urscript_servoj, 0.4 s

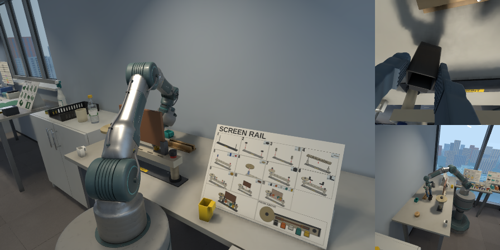R joints -42 46 72 18 78 -131, 435 467 90, -38 5 -92, -21 -98 3, 43. Torso joints 63. Base. Camera -145 -645 588, 54 77 -34, 80 -59 -7
servoj([-0.7367, 0.8073, 1.2480, 0.3097, 1.3539, -2.2915])
rq_move(132)
set_torso([0.063])
set_base([0.000, 0.000, 0.0000])

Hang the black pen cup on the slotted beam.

servoj([-0.8006, 0.6437, 1.2189, 0.1935, 1.3655, -1.5108])
rq_move(143)
set_base([0.000, 0.000, -0.0001])
